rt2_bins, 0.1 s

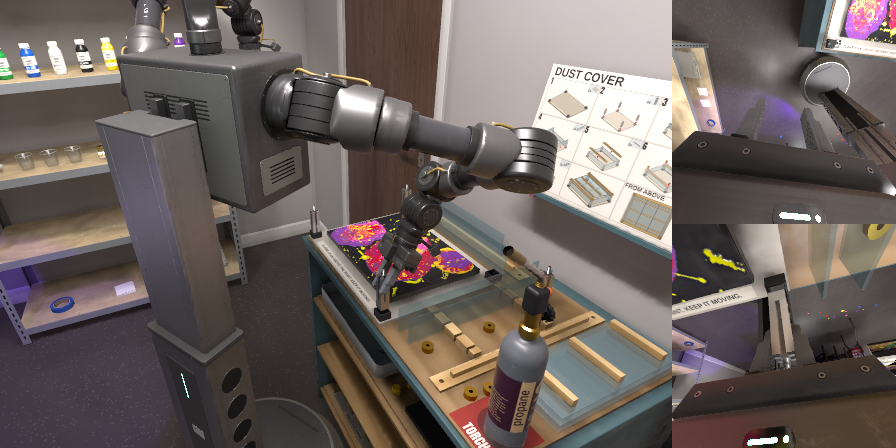R 211 -311 949, -43 25 -87, -50 -86 0, 24. L 451 301 1304, 0 0 -100, -60 -80 0, 50. Base. Camera -528 -733 1588, 70 53 -48, 58 -81 -3

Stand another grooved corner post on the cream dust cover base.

0 127 128 127 128 128 128 221 128 128 128 128 128 128 139 128 128 128
